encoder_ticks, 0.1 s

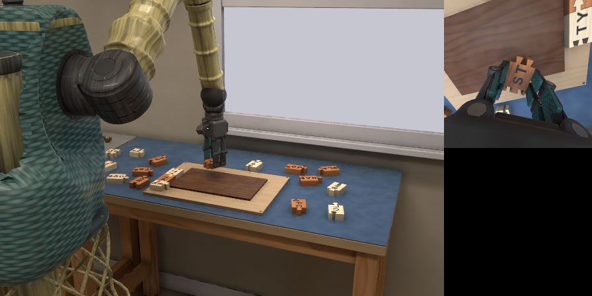R joints 128 0 -2 111 4 -18 33, 682 -233 83, 0 0 -100, 61 79 0, 43. Torso joints 718. Base. Camera -841 -752 678, 90 29 -33, 30 -95 -1
3510,2043,2031,3307,2095,1847,2424,43,718,0,0,2048

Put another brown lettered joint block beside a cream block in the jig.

3505,2007,2079,3288,2051,1835,2368,34,718,0,0,2048
